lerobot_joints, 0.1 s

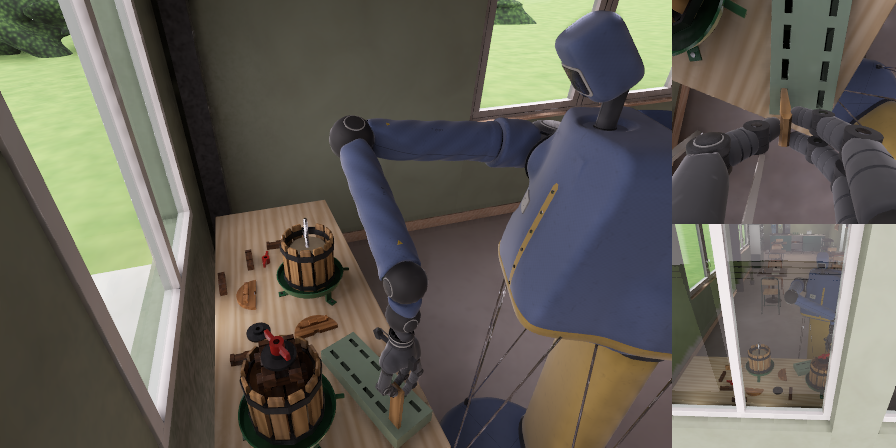R joints 99 -12 -112 110 -65 0 -15, 451 266 208, -1 -1 -100, -70 -71 1, 6, tips 0 -13 176, 15 15 177, -15 14 178. Torso joints 776. Base. Camera 471 882 1095, 17 -83 -54, -98 -18 -4
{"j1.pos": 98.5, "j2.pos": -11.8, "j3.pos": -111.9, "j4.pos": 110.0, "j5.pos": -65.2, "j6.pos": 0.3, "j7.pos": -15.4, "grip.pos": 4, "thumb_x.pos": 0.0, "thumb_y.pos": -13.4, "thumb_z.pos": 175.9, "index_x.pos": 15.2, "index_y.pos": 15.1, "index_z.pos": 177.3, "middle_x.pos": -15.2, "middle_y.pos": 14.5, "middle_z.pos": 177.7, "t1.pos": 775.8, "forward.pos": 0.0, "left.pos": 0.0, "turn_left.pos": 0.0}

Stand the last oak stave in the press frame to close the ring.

{"j1.pos": 100.1, "j2.pos": -11.3, "j3.pos": -110.0, "j4.pos": 111.0, "j5.pos": -66.2, "j6.pos": 1.8, "j7.pos": -14.7, "grip.pos": 0, "thumb_x.pos": 0.0, "thumb_y.pos": 12.5, "thumb_z.pos": 161.7, "index_x.pos": 15.2, "index_y.pos": -5.7, "index_z.pos": 168.4, "middle_x.pos": -15.2, "middle_y.pos": -7.0, "middle_z.pos": 168.2, "t1.pos": 775.9, "forward.pos": 0.0, "left.pos": 0.1, "turn_left.pos": 0.0}
